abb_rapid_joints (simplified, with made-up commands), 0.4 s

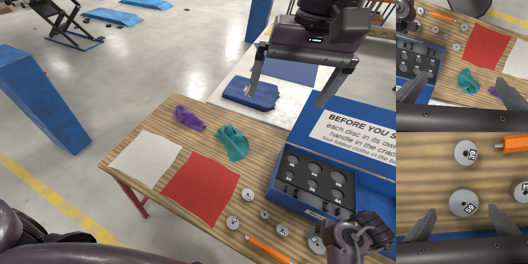R joints -11 4 8 107 48 -97 -42, 366 -343 66, 2 0 -100, 20 98 0, 84. L joints 165 -9 -140 88 -13 75 -152, 441 -54 550, 0 0 -100, 0 100 0, 110. Torso joints 911. Base. Head 17 49. Camera 130 21 759, 63 20 -75, 30 -96 0
T_ROB_R: MoveAbsJ [-11.3,3.9,7.6,107.1,47.6,-97.2,-42.3], v10, fine, tool0;
T_ROB_R: g_MoveTo 84.0;
T_ROB_L: MoveAbsJ [164.9,-8.6,-140.0,87.5,-12.8,75.1,-151.7], v10, fine, tool0;
T_ROB_L: g_MoveTo 110.0;
Set_torso [910.5];
Set_base [0.0,0.0,0.0];
Set_head [17.2,48.7];

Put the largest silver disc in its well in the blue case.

T_ROB_R: MoveAbsJ [-10.7,3.8,7.5,105.1,47.3,-96.9,-42.0], v30, fine, tool0;
